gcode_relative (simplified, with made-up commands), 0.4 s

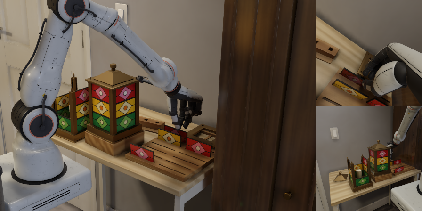R 638 -85 90, 6 0 -100, 99 9 6, 9, tips 21 51 176, 33 81 178, 9 82 178, -14 58 93, -31 55 84. Base. Camera -649 -1172 850, 68 63 -38, 69 -73 1

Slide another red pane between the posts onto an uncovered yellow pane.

G91 G1 X0.1 Y-0.2 Z-11.9 A0.3 B-0.3 C0.5 S9.4
